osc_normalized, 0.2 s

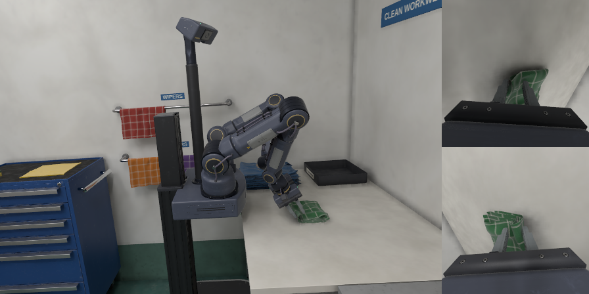R 396 -124 839, 50 8 -86, -87 4 -50, 30. L 396 15 837, 50 -7 -87, 87 5 49, 31. Base. Camera 119 -1312 1420, -3 97 -22, 100 2 -7

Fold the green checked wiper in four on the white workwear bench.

[0.026, -0.002, 0.014, 0.000, 0.000, 0.000, 0.34, 0.025, -0.001, 0.018, 0.000, 0.000, 0.000, 0.33, 0.000, 0.000, 0.000]
